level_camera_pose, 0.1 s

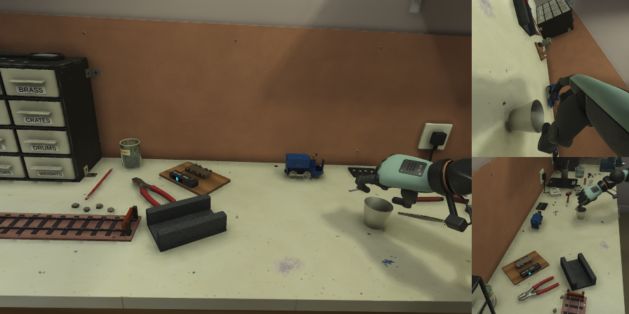R 334 338 570, 9 79 61, -85 -25 46, 29, tips 15 16 109, 24 77 110, 5 43 74, -11 40 66, -27 37 59. Camera 414, 2 42 91, 100 -5 0
R583585393509579561415475546029t500500500i500500500m500500500r500500500l500500500

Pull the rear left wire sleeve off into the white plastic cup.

R583584393509579561415475546029t500499500
